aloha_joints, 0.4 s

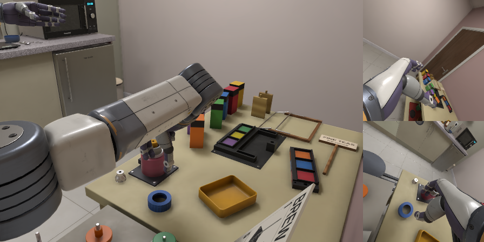R joints 117 82 -114 81 129 -85 -78, 462 -489 114, 0 0 -100, 27 96 0, 55, tips 15 12 124, 24 82 126, 6 82 125, -10 40 66, -21 39 59. L joints 57 16 -15 116 42 -75 92, 586 48 386, 28 -94 -17, -96 -27 -6, 96, tips 15 12 123, 21 -106 124, 4 -106 125, -13 -107 122, -28 -104 102. Torso joints 590. Camera 30 -847 471, 75 51 -42, 57 -82 2
[0.993, 0.285, -0.266, 2.021, 0.739, -1.311, 1.597, 1.00, 0.015, 0.012, 0.123, 0.021, -0.106, 0.124, 0.004, -0.106, 0.125, -0.013, -0.107, 0.122, -0.028, -0.104, 0.102, 2.034, 1.438, -1.986, 1.406, 2.252, -1.477, -1.359, 0.57, 0.015, 0.012, 0.124, 0.024, 0.082, 0.126, 0.006, 0.082, 0.125, -0.010, 0.040, 0.066, -0.021, 0.039, 0.059, 0.590]

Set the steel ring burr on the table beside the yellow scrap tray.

[0.991, 0.285, -0.266, 2.023, 0.738, -1.310, 1.597, 1.00, 0.015, 0.012, 0.123, 0.021, -0.106, 0.124, 0.004, -0.106, 0.125, -0.013, -0.107, 0.122, -0.028, -0.104, 0.102, 2.083, 1.335, -2.040, 1.526, 2.168, -1.167, -0.886, 0.58, 0.015, 0.011, 0.124, 0.024, 0.082, 0.126, 0.006, 0.082, 0.125, -0.010, 0.041, 0.066, -0.021, 0.039, 0.060, 0.591]
